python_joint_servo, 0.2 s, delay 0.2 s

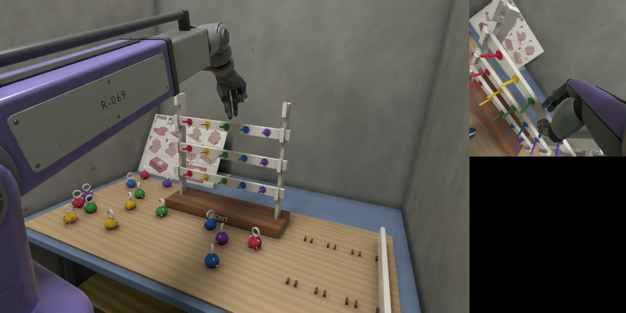R joints -9 105 140 -6 -67 -11, 755 101 378, 6 -21 -98, 96 28 0, 24, tips 15 28 122, 23 67 123, 7 67 123, -8 31 78, -18 32 70. Torso joints 695. Base. Camera 3 -328 515, 84 46 -30, 49 -87 4
arm.servo_j([-0.161, 1.838, 0.140, -0.105, -1.172, -0.187])
arm.gripper.move(0.024)
arm.move_thumb(0.015, 0.028, 0.122)
arm.move_index(0.023, 0.067, 0.123)
arm.move_middle(0.007, 0.067, 0.123)
arm.move_ring(-0.008, 0.031, 0.078)
arm.move_little(-0.018, 0.032, 0.070)
torso.move(0.695)
base.move(0.000, 0.000, 0.000)

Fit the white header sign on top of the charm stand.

arm.servo_j([-0.021, 1.828, 0.093, 0.009, -1.166, -0.631])
arm.move_index(0.023, 0.067, 0.124)
arm.move_little(-0.018, 0.033, 0.070)
